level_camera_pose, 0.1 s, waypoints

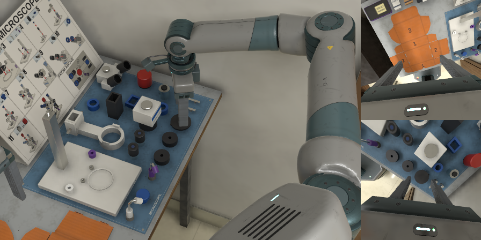R 6 1107 960, 1 100 -1, -10 1 99, 69. L -343 877 495, 0 100 0, 55 0 84, 128. Base. Camera 1969, 0 77 64, 100 0 0
R501777490501600499490501599069 L414719374500600500555500584128 B500500500

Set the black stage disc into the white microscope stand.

R501780490500600500488500599069
